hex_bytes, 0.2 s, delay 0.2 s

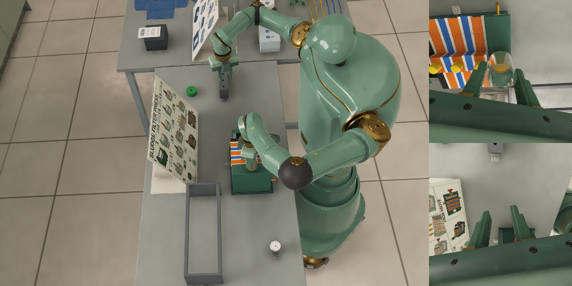R -54 1346 1288, 1 100 1, 96 -2 27, 32. L 34 1368 887, -1 100 0, -27 0 -96, 43. Base. Camera 1584, -6 81 58, 100 7 0

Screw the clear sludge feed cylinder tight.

800800800800800800B68800800800807800D47B07800800800
